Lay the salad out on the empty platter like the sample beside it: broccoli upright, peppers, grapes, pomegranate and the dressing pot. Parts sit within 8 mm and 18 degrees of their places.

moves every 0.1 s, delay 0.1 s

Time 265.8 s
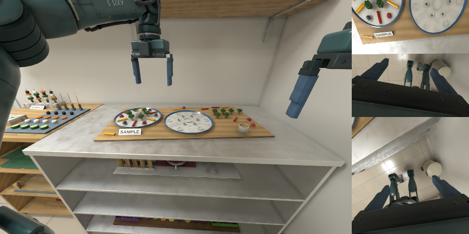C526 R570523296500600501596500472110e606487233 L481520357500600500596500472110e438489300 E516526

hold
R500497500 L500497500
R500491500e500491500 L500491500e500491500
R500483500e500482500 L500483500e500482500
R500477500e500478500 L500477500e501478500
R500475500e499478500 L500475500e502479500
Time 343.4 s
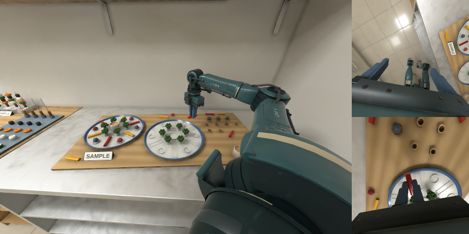C532 R523585389501600501551501414013e577540339 L375517263500600500566500576110e409487201 E451532

R491505480499498501500
R495504489
hold
hold
R500500500
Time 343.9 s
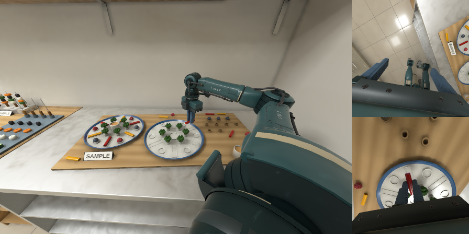C532 R520587381500600501553500415013e580542338 L375517263500600500566500576110e409487200 E451532

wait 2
R500508501
R500517501
R501523501
R501525500
R501521500
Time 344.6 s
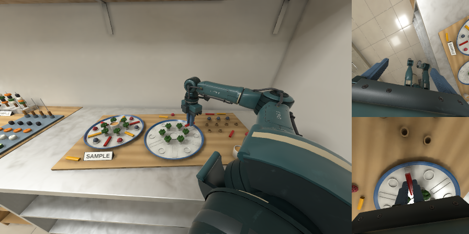C532 R520593382500600500553500415013e580542338 L375517263500600500566500576110e409487200 E451532

R500513500
R500506500
hold
hold
hold
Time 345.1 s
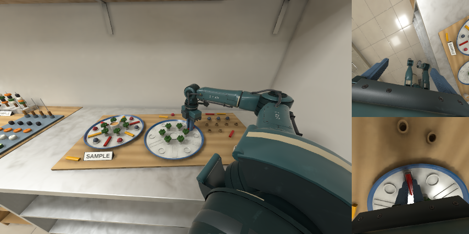C532 R520600382500600500553500415013e580543337 L375517263500600500566500576110e409487200 E451532

R500500500500500500509
hold
hold
hold
R500496500
R499489500
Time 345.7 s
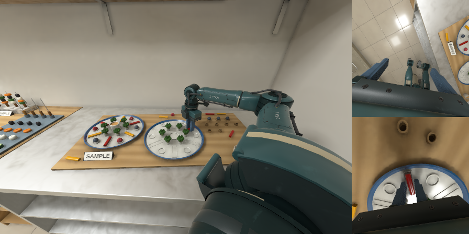C532 R520600382500600500553500415022e580543337 L375517263500600500566500576110e409487200 E451532

R502482500
R507477499
R518479497500497500500
R533486495500494500500e519514483
R544493494500492500500e523522478
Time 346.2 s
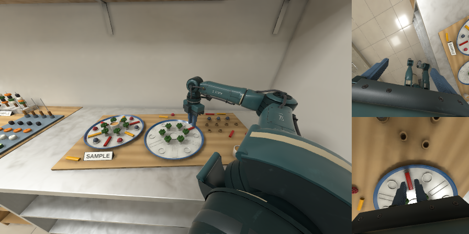C532 R524590381500600501555500416022e583544336 L375518263500600500566500576110e409487200 E451532

R548498493499490500500e523526475
R549500492499490500500e521522474
R549501492500490499500e521511473
R549504492500490499500e522501471
R549507493499489500500e522494469
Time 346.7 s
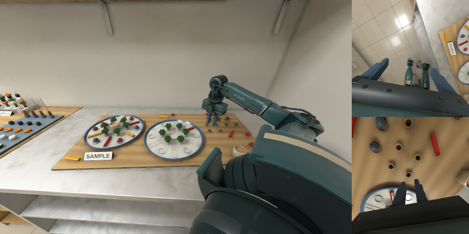C532 R549589377500600500569501427022e595555322 L375518263500600500566500576110e409487200 E451532

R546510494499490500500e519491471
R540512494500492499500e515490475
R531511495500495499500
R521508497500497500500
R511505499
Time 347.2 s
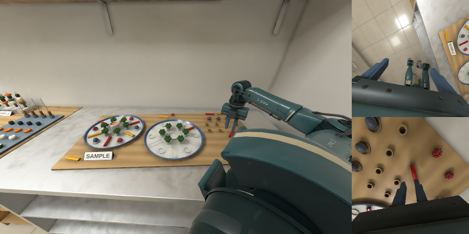C532 R572594374500600500579500439022e604551308 L375517263500600500566500576110e409487201 E451532

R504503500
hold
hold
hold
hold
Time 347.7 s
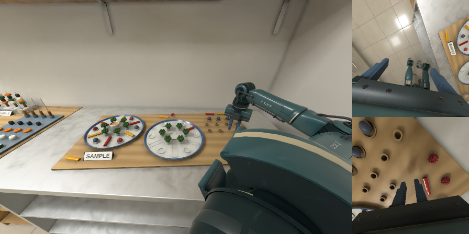C532 R575596374500600500580500440022e605551306 L375517263500600500566500576110e409487201 E451532

R501500494500499500500
R504500487500498500500
R507500480500497500500
R508500477500496500500e509495476
R507500480500496500500e507493480
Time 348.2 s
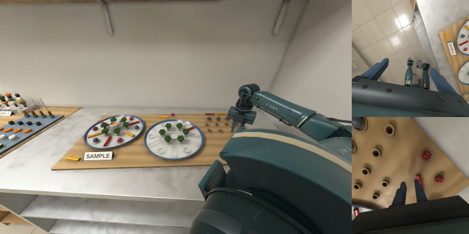C532 R577596367500600500582500443022e607552301 L375517263500600500566500576110e409487200 E451532

R504500486e504497487
R502500494e502500493
Re501498498
R500500500
hold
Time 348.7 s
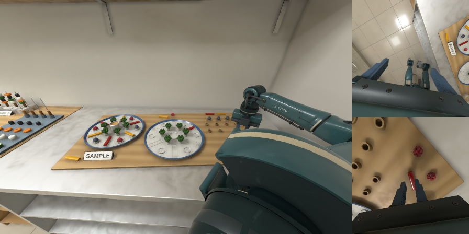C532 R579595362500600500584500445022e610549294 L375517263500600500566500576110e409486201 E451532

hold
hold
R501507497500498500500
R502514494500497500500
R502515495
R501512498
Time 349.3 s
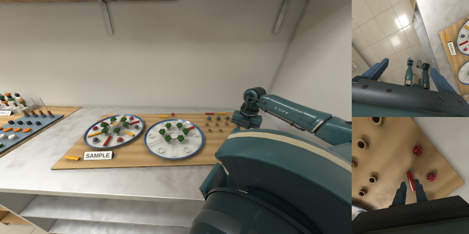C532 R580598361500600500585500447022e610549293 L375517263500600500566500576110e409487201 E451532

R500507500
hold
hold
hold
R500500500500500500497
R500500500500500500496
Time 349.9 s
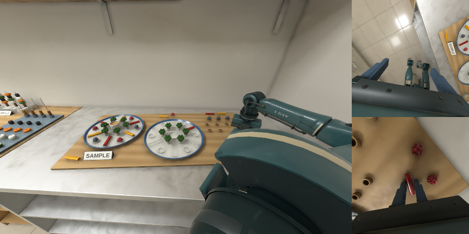C532 R580601361500600500585500447022e610549292 L375517263500600500566500576110e409487201 E451532

R500500500500500500497
hold
R500500500500500500497
hold
R500500500500500500497
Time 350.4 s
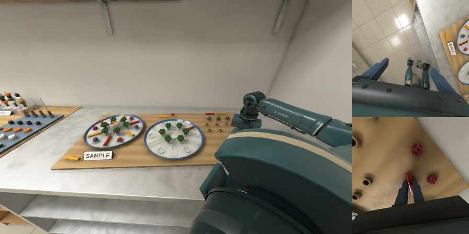C532 R580601361500600500585500447014e610549292 L375517263500600500566500576110e409487201 E451532

hold
R500496500e500503499
R500488501e499503502
R497477500500499500500e500495502
R492465498500496500500e500480505
R481464496500492500500e499472506 Le500500500
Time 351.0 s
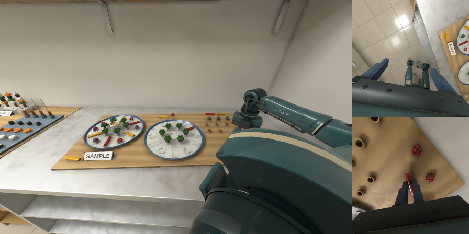C532 R579597361500600500585500448013e610549293 L375517263500600500566500576110e409487200 E451532

R469473493499489500500e497480511
R459485491499489500500
R452494490500489501500
R449499489500489501500
R448501488500489500500
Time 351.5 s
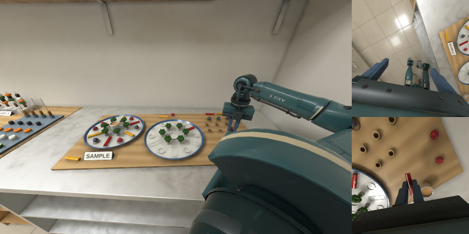C532 R562584357500600500593500464013e608541299 L375517263500600500566500576110e409487201 E451532

R448501488500490500500e485502533
R448500488499490501500e482505536
R448500488499489501500
R448501488500489500500
R448501488500490500500
